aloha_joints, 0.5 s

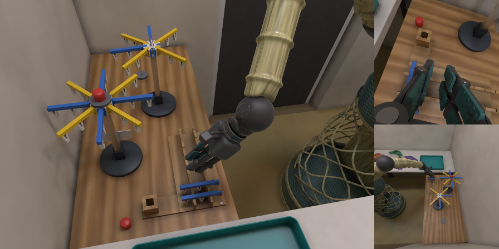R joints 129 8 34 96 90 44 98, 887 -37 874, 55 -16 -82, -27 -96 1, 21. Torso joints 504. Base. Camera 1056 314 1497, -24 -60 -76, -93 37 0
[2.260, 0.131, 0.595, 1.672, 1.577, 0.763, 1.708, 0.19, 0.504, 0.000, 0.000, 0.000]

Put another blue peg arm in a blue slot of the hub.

[2.200, 0.065, 0.546, 1.683, 1.388, 0.690, 1.882, 0.19, 0.504, 0.000, 0.000, 0.000]
